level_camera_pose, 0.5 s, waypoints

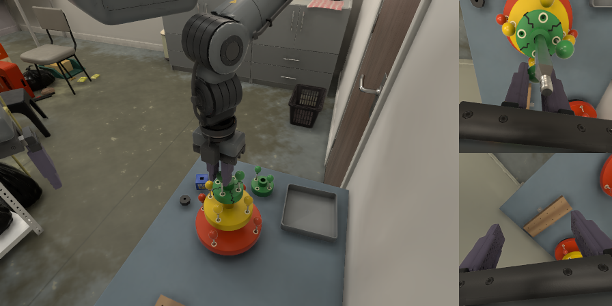R -307 280 227, 0 100 0, 79 0 61, 94. L -23 417 389, 0 100 0, 89 0 -45, 22. Base. Camera 1429, 0 67 75, 100 1 0
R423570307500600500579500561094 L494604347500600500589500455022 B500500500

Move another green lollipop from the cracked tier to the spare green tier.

L489597357500600500587500450016
